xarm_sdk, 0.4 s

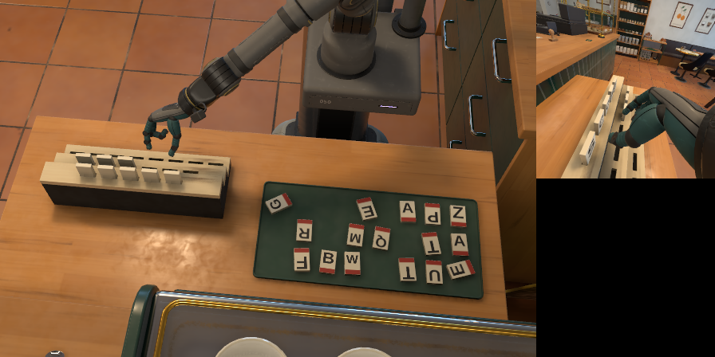R 438 -393 175, 54 -13 -83, -24 -97 0, 25, tips 12 13 105, 12 65 106, 6 36 62. Base. Camera 1171 -79 1334, -51 -6 -86, -10 99 -1
arm.set_servo_cartesian([437.7, -392.6, 175.4, -180.0, -33.8, -14.0])
arm.set_gripper_position(261)
arm.move_thumb(12.4, 13.3, 104.7)
arm.move_index(12.2, 65.0, 105.7)
arm.move_middle(5.7, 36.4, 61.8)
base.move(0.0, 0.0, 0.0)

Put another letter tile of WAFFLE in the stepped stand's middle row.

arm.set_servo_cartesian([493.0, -285.1, 185.5, -180.2, -9.1, -16.3])
arm.set_gripper_position(269)
arm.move_thumb(12.4, 13.4, 104.7)
arm.move_index(12.2, 64.8, 105.7)
arm.move_middle(5.7, 36.4, 61.6)
base.move(0.0, 0.1, 0.0)
